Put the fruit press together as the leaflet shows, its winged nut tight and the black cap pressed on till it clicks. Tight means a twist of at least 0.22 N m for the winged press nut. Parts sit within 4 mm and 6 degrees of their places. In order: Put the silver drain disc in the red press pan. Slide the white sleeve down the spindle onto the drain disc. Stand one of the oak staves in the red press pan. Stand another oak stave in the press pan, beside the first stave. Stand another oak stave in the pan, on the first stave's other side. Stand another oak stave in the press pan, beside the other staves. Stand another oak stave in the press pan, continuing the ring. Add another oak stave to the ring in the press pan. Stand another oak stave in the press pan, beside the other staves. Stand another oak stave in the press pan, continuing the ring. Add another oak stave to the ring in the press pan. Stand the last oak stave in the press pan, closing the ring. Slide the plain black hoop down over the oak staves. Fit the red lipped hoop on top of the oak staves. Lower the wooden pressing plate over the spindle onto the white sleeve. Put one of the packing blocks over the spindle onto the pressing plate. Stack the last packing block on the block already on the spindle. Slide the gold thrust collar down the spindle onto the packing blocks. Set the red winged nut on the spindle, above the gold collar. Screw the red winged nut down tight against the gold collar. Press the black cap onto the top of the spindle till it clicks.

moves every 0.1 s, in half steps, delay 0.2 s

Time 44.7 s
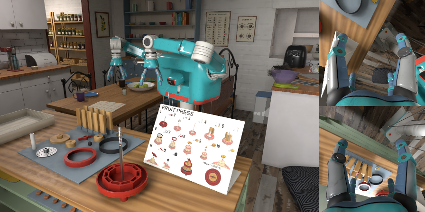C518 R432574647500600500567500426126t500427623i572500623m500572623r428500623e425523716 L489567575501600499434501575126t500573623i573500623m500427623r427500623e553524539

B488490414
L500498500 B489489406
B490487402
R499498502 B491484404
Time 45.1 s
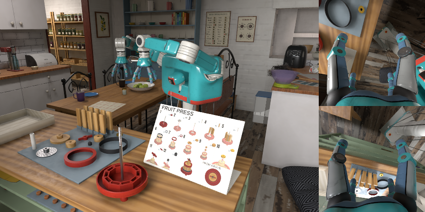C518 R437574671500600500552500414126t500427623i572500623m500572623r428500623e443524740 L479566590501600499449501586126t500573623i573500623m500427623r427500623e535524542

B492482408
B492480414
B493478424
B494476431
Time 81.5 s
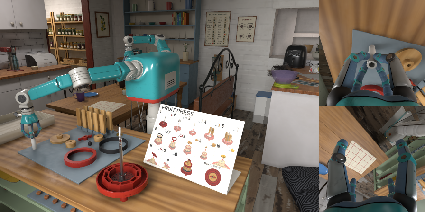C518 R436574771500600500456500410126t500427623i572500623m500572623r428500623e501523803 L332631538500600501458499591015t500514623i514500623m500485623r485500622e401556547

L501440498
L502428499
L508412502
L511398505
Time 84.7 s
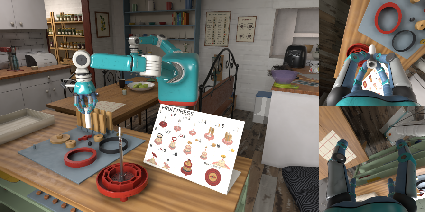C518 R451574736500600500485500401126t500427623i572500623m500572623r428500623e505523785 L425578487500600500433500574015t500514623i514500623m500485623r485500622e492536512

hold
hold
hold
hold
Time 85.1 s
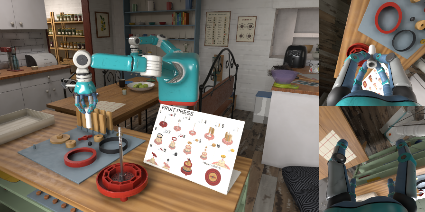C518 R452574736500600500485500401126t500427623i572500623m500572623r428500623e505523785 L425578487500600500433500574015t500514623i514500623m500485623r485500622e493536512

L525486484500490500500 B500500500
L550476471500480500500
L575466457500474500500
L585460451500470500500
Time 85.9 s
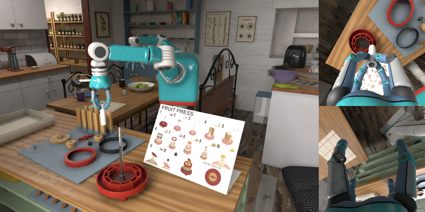C518 R452574735500600500485500401126t500427623i572500623m500572623r428500623e505523785 L446569474500600500415499553015t500514623i514500623m500485623r485500622e506527512

L573466456499472498500
L555474466498480499500
L530486482500490500500
L510494494500496500500
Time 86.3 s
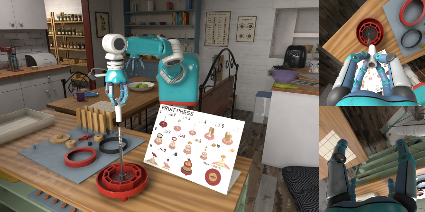C518 R452574735500600500485500401126t500427623i572500623m500572623r428500623e505523785 L463562464500600500406500533015t500514623i514500623m500485623r485500622e514521513

hold
hold
hold
L490512497498500499500t500493497i487499494r511499495
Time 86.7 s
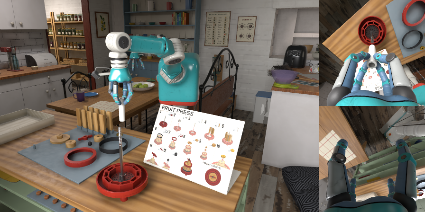C518 R452574735500600500485500401126t500427623i572500623m500572623r428500623e505523785 L465561463500600500405500530015t500514623i514500623m500485623r485500622e515520514

L479526492t500494497i489499494m500512493r510499495
L483528493498500499500i489499495m500512494r509499496
L495522496t500494497i490499495m500511495r509499496
L502518501m500510495r508499496
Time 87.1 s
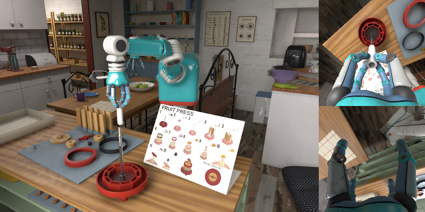C518 R452574735500600500485500401126t500427623i572500623m500572623r428500623e505523785 L463565462500600499405501530016t500514623i514500623m500485623r485500623e514522513

L502520501t500495498i491499496
L500528500494500498500
L500536500489500495500m500509496
L501538502480500488500
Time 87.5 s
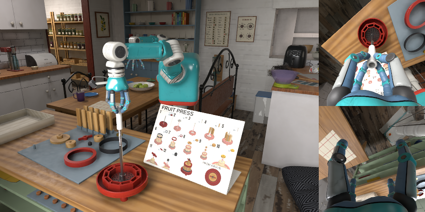C518 R452574735500600500485500401126t500427623i572500623m500572623r428500623e505523785 L462570462501600498405501530016t500514623i514500623m500485623r484500623e514522513

L501538504471500485500
L499538504467500484500r507500497e508494502
L499538504467500484500m500510495
L497538503467500484500t500497499i493500497m500508496r504500499
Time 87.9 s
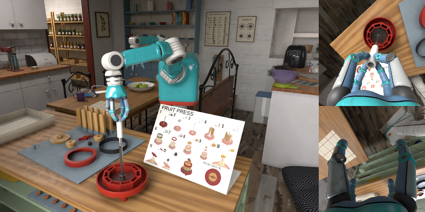C518 R452574735500600500485500401126t500427623i572500623m500572623r428500623e505523785 L463578462508598485405512529016t500514623i514500624m500484623r485500622e516520514

L499540502468500482500
L499540502468500482500
L499540502467500484500
L499542502467502484500
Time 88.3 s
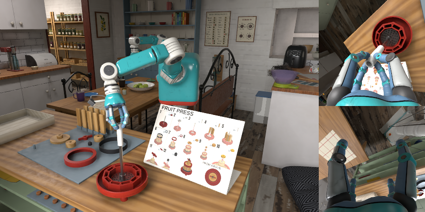C518 R452574736500600500485500401126t500427623i572500623m500572623r428500623e505523785 L462587462522589459408533523017t500514623i515500624m500484623r485500622e514520514

L501542502467502484500
L501544502469500485500i490499495r505499499
L500550500475500487500
L501560498484500491500i489499494m501512494r507499497
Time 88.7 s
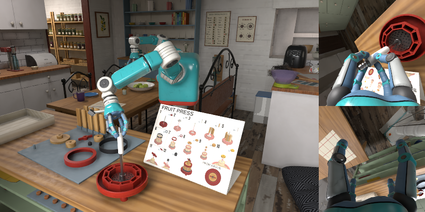C518 R452574736500600500485500401126t500427623i572500623m500572623r428500623e505523785 L462596463531573439413548514019t500514623i517500625m500482624r483500623e509524512

L503566497i487499494m501513494r508499497
L503572497i487499493m501514493r509499496
L503570497i487499493m501514493r509499496
L502554499i487498493m501514493r509498497
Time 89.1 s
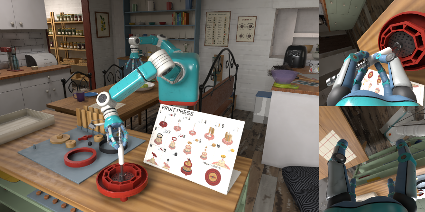C518 R452574736500600500485500401126t500427623i572500623m500572623r428500623e505523785 L462609463534566433416553510019t500514623i517500625m500481625r482500623e503532510

L504534499i487498493m501514493r509498497
L504518499i487498493m501514493r509498497
Li487498493m501514493r509498497
Li486498493m501514493r509498497
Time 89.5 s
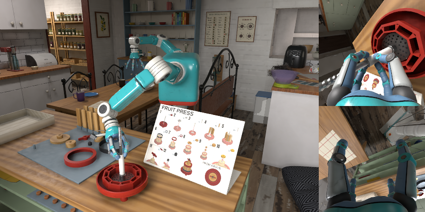C518 R452574736500600500485500401126t500427623i572500623m500572623r428500623e505523785 L462619463534566433416553510019t500514623i517500625m500481625r482500623e500539509

Li486498493m501514493r509498497
Lt500498499i490498495m501511495r507498497
Lt500499500i496499499m500504499r502499500
Lt500501500i501500500m500499500r499500500
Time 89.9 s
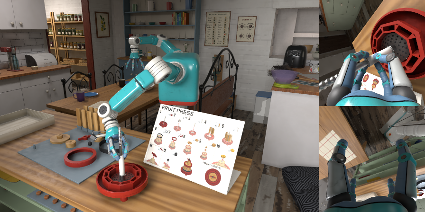C518 R452574736500600500485500401126t500427623i572500623m500572623r428500623e505523785 L462620463534566433416553510019t500514623i517500625m500481625r482500623e500539509

Lt500502500i502500500m500498500r498500500
Lt500504500i503500499m500497499r496500500
Lt500505500i504500499m500496499r495500500
Lt500514501i512500499m500490499r488500500
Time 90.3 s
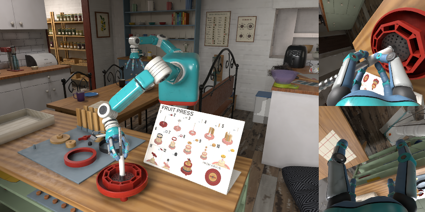C518 R452574736500600500485500401126t500427623i572500623m500572623r428500623e505523785 L462620463534566433416553510023t500516622i519500625m500479625r481500623e500540509

Lt500512500i509500499m500492499r492500500
Lt500508500m500495499
Lt500502500i502500499
hold
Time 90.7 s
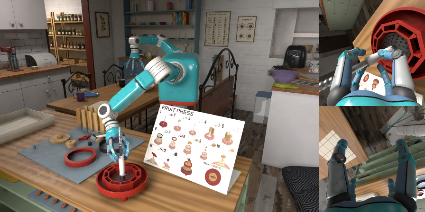C518 R452574735500600500485500401126t500427623i572500623m500572623r428500623e505523785 L462620463534565433416554509041t500527623i527500624m500472624r473500623e500540509

hold
hold
hold
L499494502m500501500
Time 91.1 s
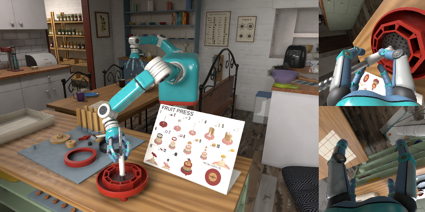C518 R452574735500600500485500401126t500427623i572500623m500572623r428500623e505523785 L462620463534565433416554509045t500529623i529500623m500471623r471500623e500540509

L494478515
L485460531t500496500i496500500m500504500r504500500
L478446550502500501500t500495500i495500500m500505500r505500500
L471444565504502501500t500495500i495500500m500505500r505500500
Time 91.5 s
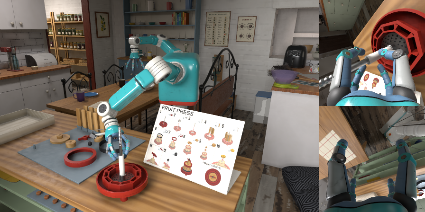C518 R452574735500600500485500401126t500427623i572500623m500572623r428500623e505523785 L461618464534566433416553509044t500529623i529500623m500471623r471500623e500539509

L466460582513512499500t500497499i495500499m500505499r505500499
L465480594520522497500t500489496i484500494m500516494r516500494
L465492602523528498500t500497499i495500498m500505498r505500498
L465496602525528499500t500492498i489500496m500511496r511500496
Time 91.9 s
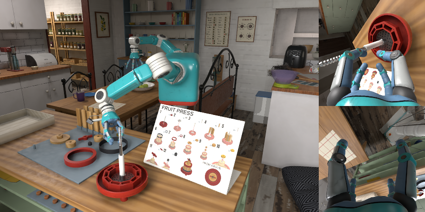C518 R452574735500600500485500401126t500427623i572500623m500572623r428500623e505523785 L454608480530570435417553518032t500523623i523500623m500477623r477500623e501535510

L463496602528526497500t500505502i507500503m500493503r493500503
L463496602528526497500t500505502
L464496604525528499500
L465496602525528499500
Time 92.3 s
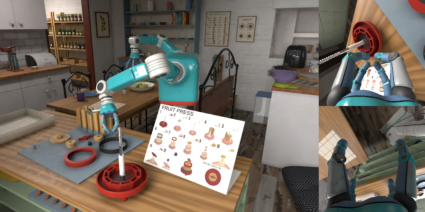C518 R452574736500600500485500401126t500427623i572500623m500572623r428500623e505523785 L445608503518581444424548544021t500519622i517500621m500484621r483500621e499535510

L465496602525528499500
L463496600525526499500
L463496600526526497500e455526512
L463496602526528497500
